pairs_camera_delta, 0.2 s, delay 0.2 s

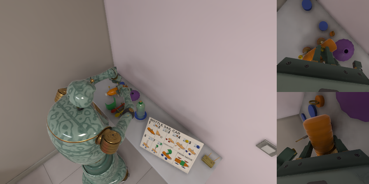R -205 -23 1547, -42 -9 90, 29 93 23, 64. L -204 -96 1496, 11 34 93, 95 23 -19, 14. Base. Camera 1230, 0 -65 -76

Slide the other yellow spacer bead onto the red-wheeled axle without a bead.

R: position x=+0 y=+0 z=+0 rotation rx=-0.2 ry=+0.0 rz=+0.0 grip=-3 | L: position x=+3 y=-12 z=+16 rotation rx=+0.0 ry=+0.0 rz=-0.1 grip=-3 | base forward=+0 left=+0 turn_left=+0.0
